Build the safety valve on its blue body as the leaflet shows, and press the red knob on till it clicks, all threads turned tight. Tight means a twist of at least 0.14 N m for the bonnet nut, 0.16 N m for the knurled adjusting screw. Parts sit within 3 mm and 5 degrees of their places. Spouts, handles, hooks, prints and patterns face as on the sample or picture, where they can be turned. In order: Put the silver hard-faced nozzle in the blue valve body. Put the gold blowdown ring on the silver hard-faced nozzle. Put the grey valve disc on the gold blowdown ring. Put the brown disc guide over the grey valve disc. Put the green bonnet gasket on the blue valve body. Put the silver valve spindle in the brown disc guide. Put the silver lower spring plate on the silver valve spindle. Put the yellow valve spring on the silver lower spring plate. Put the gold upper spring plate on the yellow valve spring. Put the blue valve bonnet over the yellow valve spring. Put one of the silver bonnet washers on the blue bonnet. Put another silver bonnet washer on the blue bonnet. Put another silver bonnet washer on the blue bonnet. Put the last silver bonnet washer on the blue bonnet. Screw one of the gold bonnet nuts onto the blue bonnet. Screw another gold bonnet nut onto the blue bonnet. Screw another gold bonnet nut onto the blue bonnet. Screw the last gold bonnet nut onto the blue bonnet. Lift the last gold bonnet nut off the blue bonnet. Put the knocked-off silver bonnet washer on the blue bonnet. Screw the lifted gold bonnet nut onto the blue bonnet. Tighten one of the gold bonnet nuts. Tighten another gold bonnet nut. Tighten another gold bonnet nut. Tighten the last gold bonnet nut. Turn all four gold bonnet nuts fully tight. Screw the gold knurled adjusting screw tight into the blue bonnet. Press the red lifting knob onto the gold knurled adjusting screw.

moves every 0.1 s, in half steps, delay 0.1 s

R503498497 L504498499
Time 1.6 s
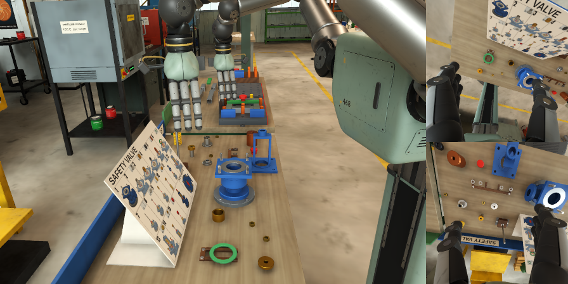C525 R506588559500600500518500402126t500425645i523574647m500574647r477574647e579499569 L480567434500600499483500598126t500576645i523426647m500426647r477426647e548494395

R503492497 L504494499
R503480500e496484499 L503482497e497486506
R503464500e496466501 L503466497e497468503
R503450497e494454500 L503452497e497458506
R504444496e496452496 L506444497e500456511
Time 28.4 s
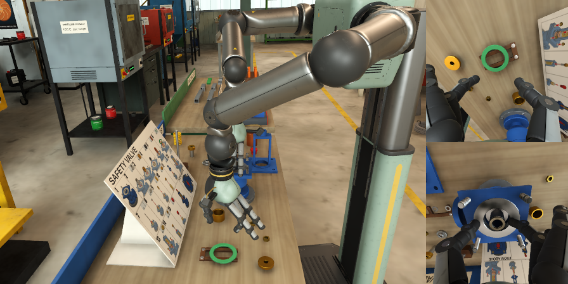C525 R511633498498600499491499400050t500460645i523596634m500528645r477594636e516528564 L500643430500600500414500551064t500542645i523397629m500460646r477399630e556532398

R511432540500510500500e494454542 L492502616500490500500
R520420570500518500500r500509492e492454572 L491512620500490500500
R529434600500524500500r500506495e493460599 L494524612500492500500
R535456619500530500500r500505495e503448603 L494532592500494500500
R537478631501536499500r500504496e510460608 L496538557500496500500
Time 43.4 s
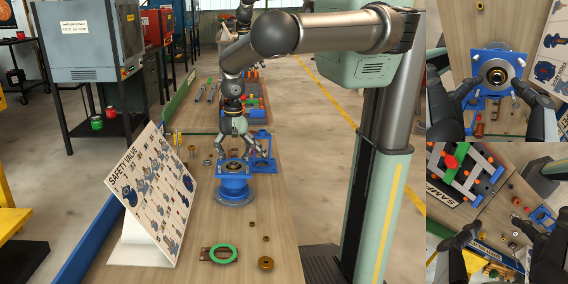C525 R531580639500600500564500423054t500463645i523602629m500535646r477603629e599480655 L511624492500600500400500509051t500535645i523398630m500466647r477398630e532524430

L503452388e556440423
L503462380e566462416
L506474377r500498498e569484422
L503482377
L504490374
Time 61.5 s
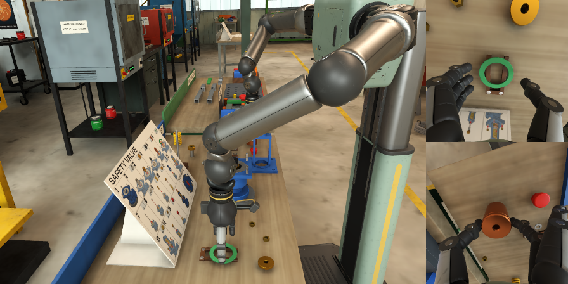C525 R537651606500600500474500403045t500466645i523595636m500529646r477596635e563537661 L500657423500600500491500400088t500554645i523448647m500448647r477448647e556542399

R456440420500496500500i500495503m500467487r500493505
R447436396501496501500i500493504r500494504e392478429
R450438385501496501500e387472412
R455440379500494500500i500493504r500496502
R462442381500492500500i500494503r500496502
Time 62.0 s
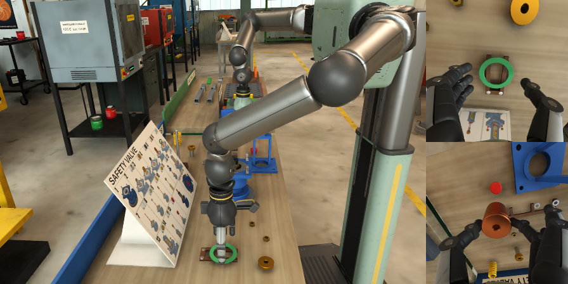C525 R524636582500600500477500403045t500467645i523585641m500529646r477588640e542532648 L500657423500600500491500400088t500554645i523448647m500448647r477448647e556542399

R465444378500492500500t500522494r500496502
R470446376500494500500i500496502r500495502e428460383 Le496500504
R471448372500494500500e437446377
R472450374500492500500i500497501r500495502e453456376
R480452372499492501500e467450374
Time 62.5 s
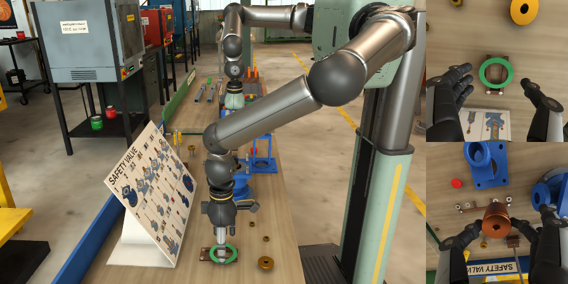C525 R514622549500600501484501401045t500467645i523579645m500529646r477581643e521523617 L500657423500600500491500400088t500554645i523448647m500448647r477448647e556542399

R484452368499492501500e477450369
R488458370499494501500e487468374
R494466370497494500500e498476374
R499478376e509472371
R503492391500496500500e513490387
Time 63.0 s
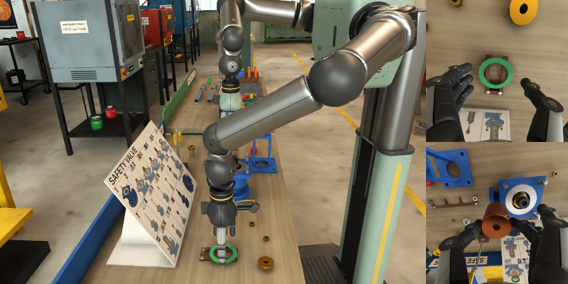C525 R510612512500600500490500400045t500467645i523577645m500529646r477579644e515512583 L500657423500600500491501400088t500554645i523448647m500448647r477448647e556541399

R507506427e510510424
R508514459e505516459
R506512489e502512482
Re500506494
hold
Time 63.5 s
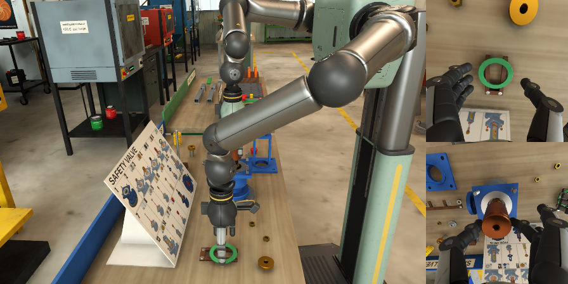C525 R510615498500600501492501400045t500467645i523577645m500529646r477579644e517513564 L500657423500600500491501400088t500554645i523448647m500448647r477448647e556541399

R501494501499500501500
hold
R503496503
R501500504
R501504504
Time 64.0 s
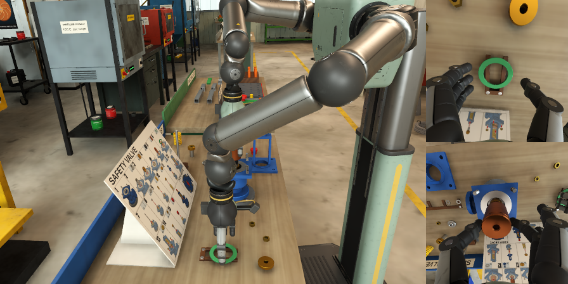C525 R510615498500600500492500400045t500467645i523577645m500529646r477579644e517513564 L500657423500600501491501400088t500554645i523448647m500448647r477448647e556541399

R503506503
R504508501499500501500
R504508501
R503508503
R503506503
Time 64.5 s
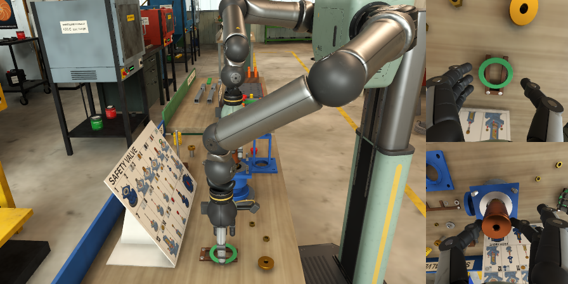C525 R511618498499600500492499400045t500467645i523577645m500529646r477579644e516515564 L500657423500600501491501400088t500554645i523448647m500448647r477448647e556541399

R503506503
R503506503499500501500
R503506503
R503506503
R503506503
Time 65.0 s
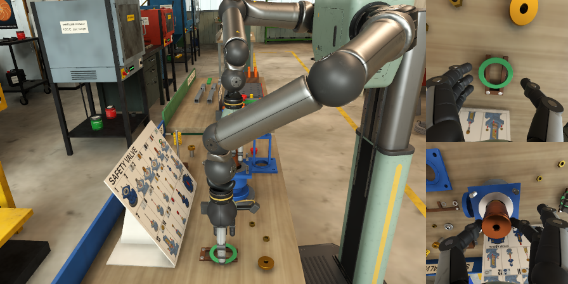C525 R511621498499600499491499400045t500467645i523577645m500529646r477579644e516517564 L500657423500600501491501400088t500554645i523448647m500448647r477448647e556541399

R503506503
R501506501
R501506501
R503506503
R503506503
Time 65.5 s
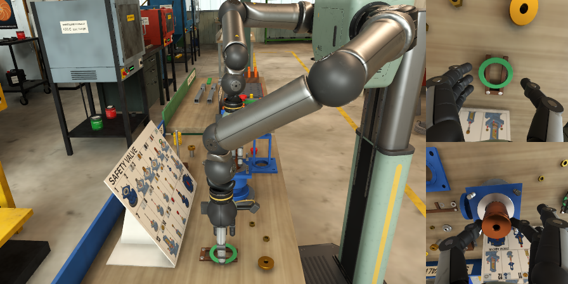C525 R510624498499600499491499400045t500467645i523577645m500529646r477579644e516519564 L500657423500600500491501400088t500554645i523448647m500448647r477448647e556541399

R503508500
R503508500
R503508503
R503506503
R501506501e502502493
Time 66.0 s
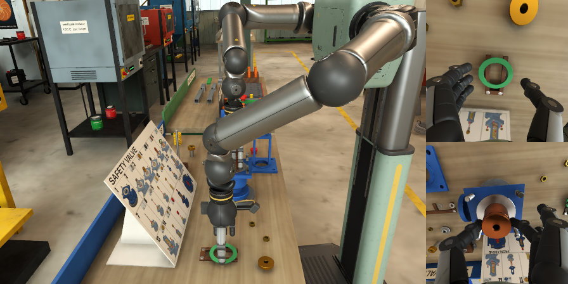C525 R511627498499600499492499400045t500467645i523577645m500529646r477579644e516521563 L500657423500600501491501400088t500554645i523448647m500448647r477448647e556541399

R501506501e502502493
R503504500e502504493
R504502501
hold
hold
L501510504503500500500
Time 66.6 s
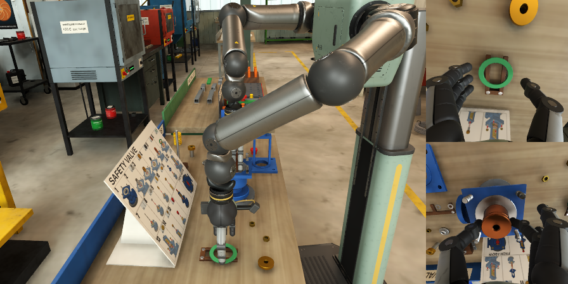C525 R511629498499600499491499400045t500467645i523577645m500529646r477579644e516522562 L500657423500600500491500400088t500554645i523448647m500448647r477448647e556541400

L501524507506500500500
L501530507
L501526504
L501516501
L503504500
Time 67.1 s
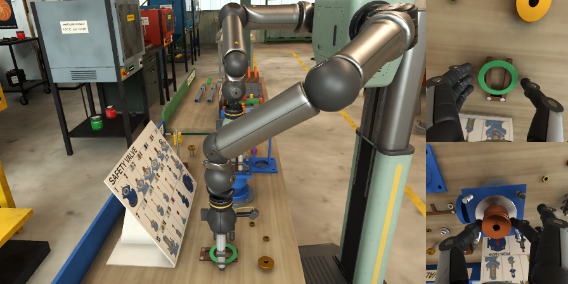C525 R511629498499600499491499400045t500467645i523577645m500529646r477579644e516522562 L499663424501600503491503400088t500554645i523448647m500448647r477448647e555545401

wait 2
R501500501t500517496m500474491r500499501 Lt500498500i500502500m500502500r500502500
Rt500506499m500491498r500499500 Lt500495500i500505500m500505500r500505500
Rt500499500m500500501r500500499 Lm500505500r500505500
Rm500501500r500501500 Li500505500m500505500r500505500
Rr500501500 Li500505500m500505500r500505500
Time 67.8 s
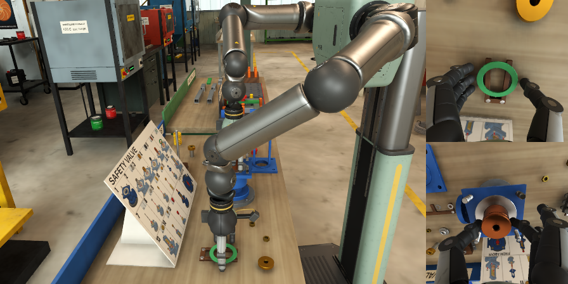C525 R511629498499600499492499400047t500465645i523577645m500530647r477578645e516522562 L500664424500600503491503400082t500552645i523452647m500452646r477451646e555545401

R503496503t500499500m500501500 Lt500497500i500505500m500505500r500505500
R503478503t500498500m500503500 Lt500496500i500505500m500505500r500505500
R501454504500498500500t500494500i500508496m500508500r500508496 Lt500495500i500505500m500505500r500505500
R501420507500496500500t500491500i500514492m500509500r500514492 Lt500495500i500505500m500505500r500505500
R504396510500494500500t500495500i500514492r500514492e507434519 Lt500499500i500505500m500501500r500505500
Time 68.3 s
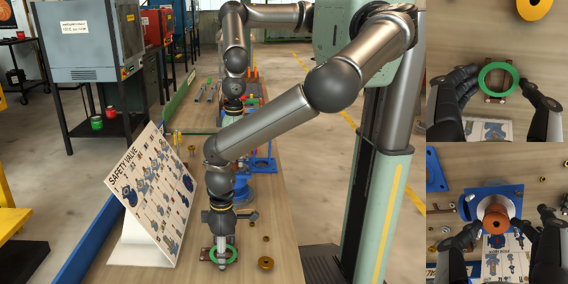C525 R511625498499600499492499400053t500462645i523579644m500534647r477580644e516519564 L500664424500600503491503400074t500549645i523458647m500458646r477458646e555545401

R503380517500490500500t500498500i500513492m500503500r500513491e512420524 Li500505500r500505500
R504372524501486499500i500510493r500511492e518412530 Li500505500r500505500
R502372531501484499500t500501500i500509494e528398534 Li500505500r500505500
R498374541501482499500i500507494r500505496e533402540 Li500505500r500505500
R493384554501482499500e537412553 Li500505500r500499500
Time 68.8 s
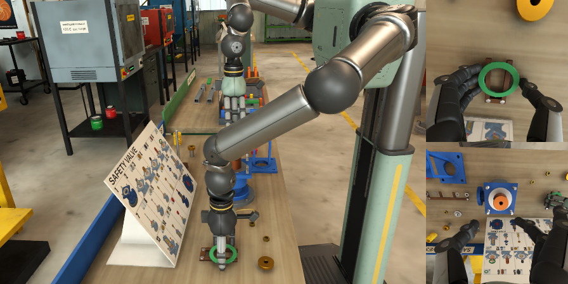C525 R511593502499600499503499400064t500458645i523598633m500540647r477601631e520496572 L500664424500600503491503400074t500549645i523465647m500458647r477465647e555545401

R486396569500480500500r500501499e543416562 Lt500495500i500501500m500502500r500501500
R473434584501480499500e533444568 Lt500490500i500502499m500504500r500503499
R460474591501482499500 Lt500485500i500504499m500506500r500506499
R446524591501482499500 L500496503i500505499
R438560582501480499500r500502498 L500490503i500506499m500507499r500507499
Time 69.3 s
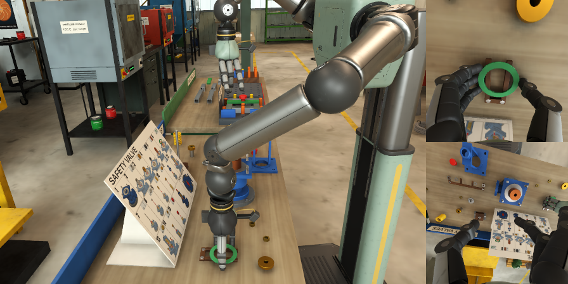C525 R506571521500600499521499402064t500458645i523602629m500540647r477601630e529479590 L500664424500600503491503400072t500548645i523466647m500458647r477465646e555546401

R434586572501478501500 L500480503
R434596558501478501500 L503466506
R436600548501478501500 L507448527
R434604541500478500500 L510434554
R433606534499480501500 L513422579e487468504
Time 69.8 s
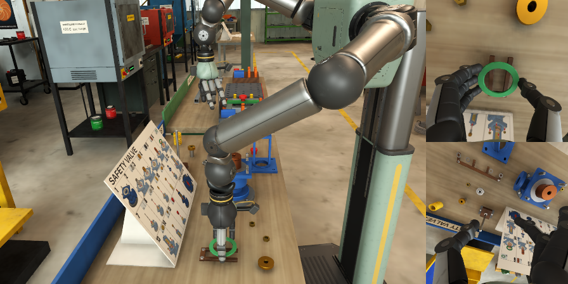C525 R488594539500600500540500408064t500458645i523602629m500540647r477601631e523491598 L500657426500600503491503400071t500547645i523466646m500458646r477465646e556542399

R430606529500482503500e466588480 L514418595e481464510
R428604520500484503500e468600473 L515416602e474466517
R426602510500486500500e472608460 L517418604e467470523
R428594503500490500500e480602444 L517420606e464470532
R436580495500492503500e490594438 L517422606501500499500e457458542
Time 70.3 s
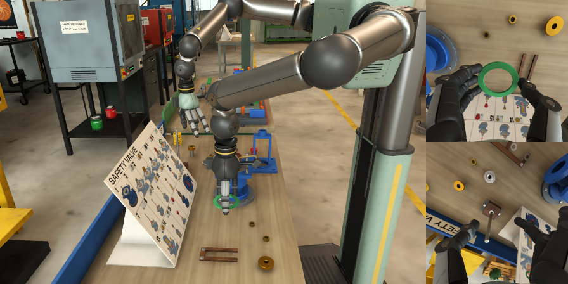C525 R468623546501600500554500416064t500458645i523602629m500540647r477601631e515515592 L504636451500600503491503400071t500547645i523466646m500458646r477465646e552533402

R455556491 L518428608e448442556
R478536491 L519432612e445436567
R492514497499500501500 L519442618e445436581
R500504500 L519460615e449452585
L517492598
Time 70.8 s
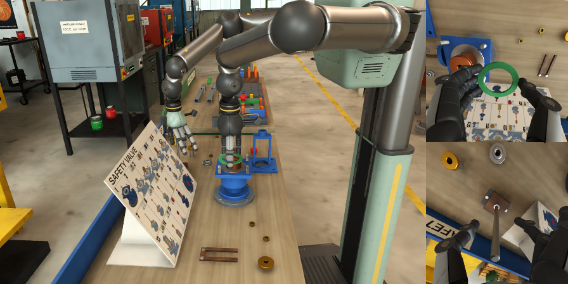C525 R457637545500600500558500418064t500458645i523602629m500540647r477601631e513530581 L509617480500600503491503400071t500547645i523466646m500458646r477465646e539518417

L511522575
L508536543
L504534516
L504520501
L503506500
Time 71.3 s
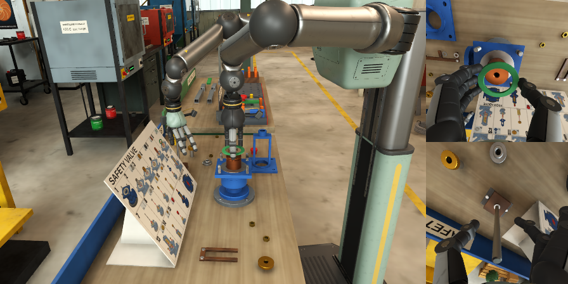C525 R457637546500600500558500418064t500458645i523602629m500540647r477601631e513530581 L511622497501600503491503400071t500547645i523466646m500458646r477465646e531520431

hold
hold
hold
R503498500
R506498500
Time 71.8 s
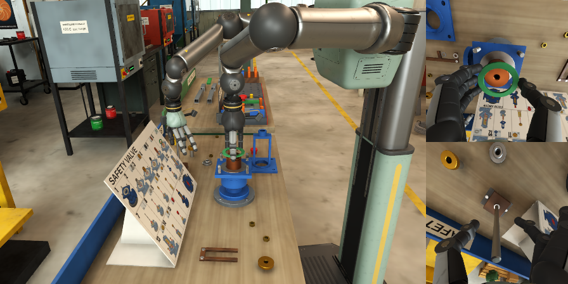C525 R457637545500600500557500418064t500458645i523602629m500540647r477601631e513530581 L511623498500600503491503400071t500547645i523466646m500458646r477465646e531521431

hold
hold
hold
L504500501
L503504503
L503508506499500501500
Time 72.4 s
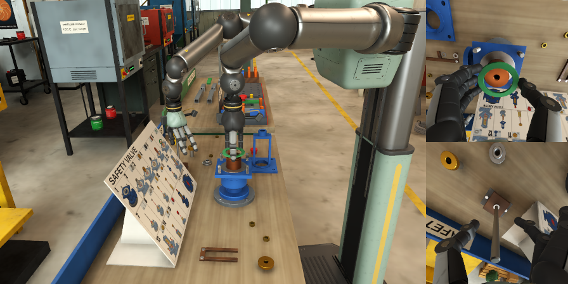C525 R457637545500600500557500418064t500458645i523602629m500540647r477601631e513530581 L511623498500600503491503400071t500547645i523466646m500458646r477465646e531521431

L503508506
L503508503
L503508500
L503508500
L503508500
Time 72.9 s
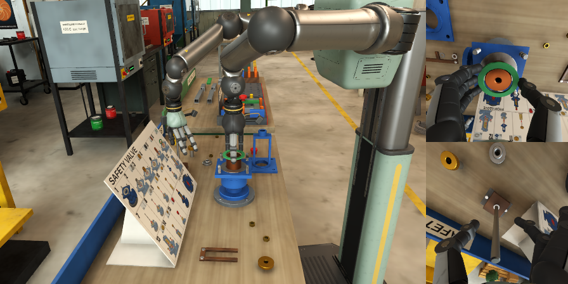C525 R457637545500600500557500418064t500458645i523602629m500540647r477601631e513530581 L512626498500600503491503400071t500547645i523466646m500458646r477465646e531523432

L503506500
hold
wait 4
L503498503
hold
hold
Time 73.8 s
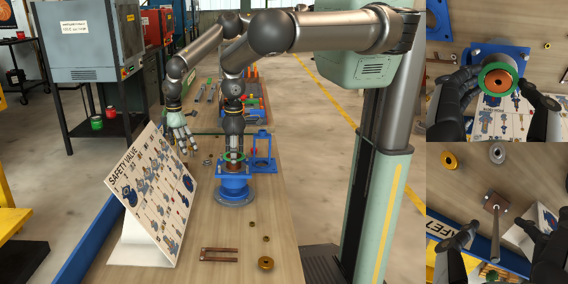C525 R457637545500600500557500418064t500458645i523602629m500540647r477601631e513530581 L512627498500600503491503400071t500547645i523466646m500458646r477465646e531523433

hold
L503500500
L501504499
L501510499
L503510500
L503510500
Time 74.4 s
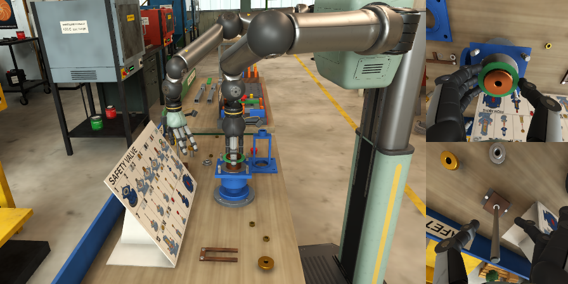C525 R457637545500600500557500418064t500458645i523602629m500540647r477601631e513530581 L512628498500600503491503400071t500547645i523466646m500458646r477465646e530524433

L501510501
L501510501
L503510500
L503510500
L503510500
